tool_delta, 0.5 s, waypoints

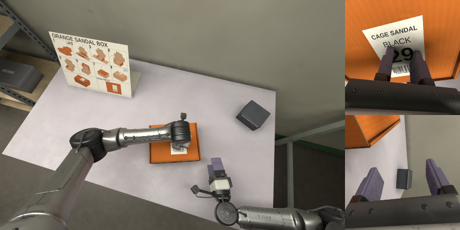R 177 658 31, -6 26 96, -1 -96 26, 76. L 30 704 137, 0 100 0, 93 1 -37, 31. Base. Head 0 69. Camera 802, 0 93 36, 100 0 0

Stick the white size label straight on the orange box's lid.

R481503499500500500518 L480509494500499500499 B500500500 E499500
